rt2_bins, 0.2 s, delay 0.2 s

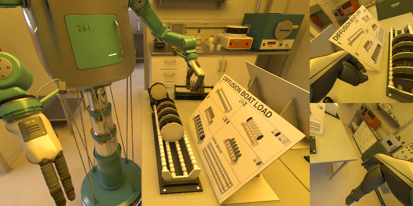R 487 -274 213, 0 0 -100, 100 0 0, 96, tips 15 -12 123, 21 106 124, 4 106 125. L 315 367 167, -9 -25 -96, -98 -15 13, 7, tips 15 -35 124, 21 -58 125, 4 -57 125. Base. Camera 787 -267 517, -66 56 -50, 64 77 1

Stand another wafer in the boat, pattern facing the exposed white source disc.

0 128 128 128 128 128 128 0 128 128 128 128 128 128 128 128 128 116 161 129 143 132 153 235 128 128 128 128 128 128 128 128 128 128 128 128
